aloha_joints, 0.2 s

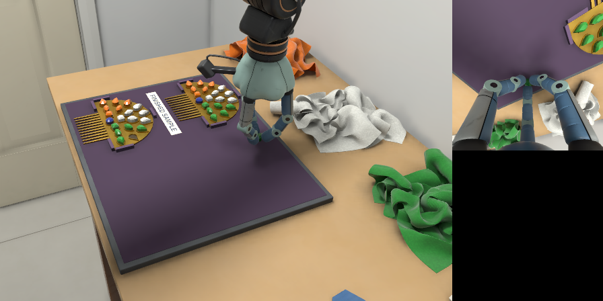R joints -13 52 59 -2 61 -14, 617 150 857, 0 0 -100, 88 48 0, 9, tips 0 -12 146, 11 6 147, -12 6 147. Torso joints 251. Base. Camera 278 -388 1335, 36 69 -63, 90 -43 3
[-0.230, 0.907, 1.023, -0.038, 1.058, -0.250, 0.06, 0.000, -0.012, 0.146, 0.011, 0.006, 0.147, -0.012, 0.006, 0.147, 0.251, 0.000, 0.000, 0.000]

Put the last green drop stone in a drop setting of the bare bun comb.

[-0.269, 0.835, 1.168, -0.047, 0.985, 0.049, 0.00, 0.000, -0.010, 0.145, 0.007, 0.004, 0.145, -0.008, 0.005, 0.145, 0.251, 0.000, 0.000, 0.000]
